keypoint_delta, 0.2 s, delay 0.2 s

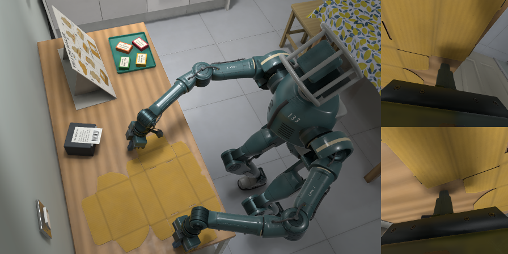R -179 1298 743, -37 92 -11, 29 0 -96, 0. L 28 1297 338, -34 93 -17, 45 0 -89, 0. Base. Camera 2120, 5 83 55, 100 -6 0

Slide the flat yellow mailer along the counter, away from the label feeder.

R500510499 L500510500500500500500500500 B500500500
